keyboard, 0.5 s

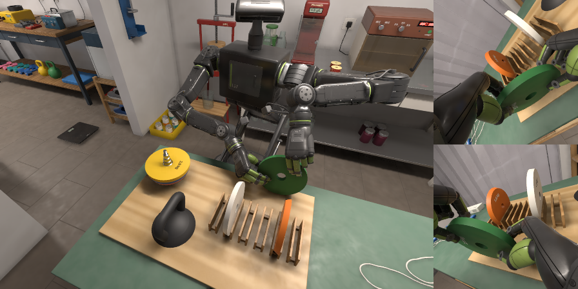R 165 572 463, 83 45 -32, -34 -5 -94, 8, tips 16 34 124, 25 56 125, 10 57 125, -10 40 62, -21 39 56. L 245 507 443, 29 95 -13, 39 1 92, 8, tips 14 -34 124, 22 -57 125, 4 -56 124, -10 -43 56, -22 -42 51. Base. Camera 637, -1 67 74, 100 1 0

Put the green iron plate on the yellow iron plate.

R> a23 r47 w13 i11 q4 l8 x8 thumb 0 1 -1 ring 0 1 -4 little -1 0 -2 L> a20 r34 w4 i15 q6 j9 x8
